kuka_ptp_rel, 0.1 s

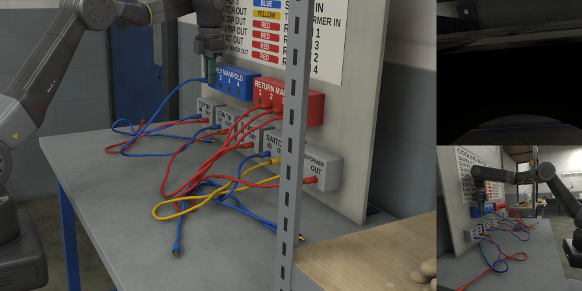R joints -22 52 28 2 98 23, 716 200 217, 3 5 -100, -1 -100 -5, 13. Torso joints 366. Base. Camera 61 -1128 498, 44 84 -31, 89 -46 1

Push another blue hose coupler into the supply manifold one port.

PTP_REL {A1 0.02, A2 -0.12, A3 0.29, A4 0.00, A5 -0.17, A6 -0.02}
GRIP(0.3)
